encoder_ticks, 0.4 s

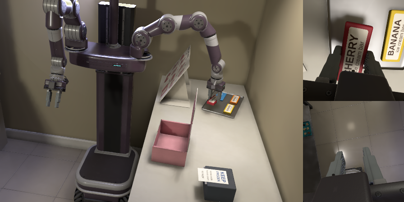R joints 2 31 34 124 -1 -39 0, 403 -200 904, 49 -2 -87, -3 -100 0, 35. L joints 90 56 11 89 -24 22 86, 31 644 868, -15 8 -99, 45 90 1, 44. Torso joints 775. Base. Camera 1683 392 1667, -88 -7 -46, -11 99 8
2074,2399,2432,3462,2042,1610,2044,35,3066,2680,2171,3059,1775,2295,3028,44,775,0,0,2048

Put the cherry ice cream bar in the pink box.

2074,2399,2432,3463,2042,1609,2045,35,2975,2593,2211,3169,1764,2254,3006,39,775,0,0,2048
